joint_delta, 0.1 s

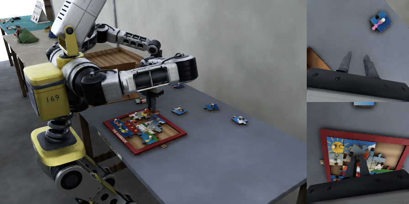R joints 98 24 -104 114 -88 77 -111, 357 -47 878, 1 0 -100, 34 -94 0, 10. L joints 101 31 -114 79 89 -70 -103, 567 206 879, 21 12 -97, 48 -88 0, 34. Torso joints 361. Base. Camera -243 -1065 1486, 46 77 -44, 85 -53 -4

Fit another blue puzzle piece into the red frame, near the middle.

R488469498541482490424490 L486522495435466539417500
